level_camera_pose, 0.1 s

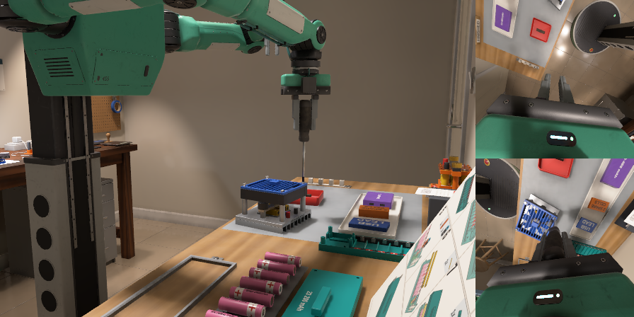R 161 71 988, 0 100 1, 100 0 6, 29. L 107 -133 1274, -1 100 -1, -98 0 18, 18. Base. Camera 309, 0 15 99, 100 1 0
R540518497500600501600500506029 L527467569499600499402500518018 B500500500

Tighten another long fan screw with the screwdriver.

R540516497499600501600501499000
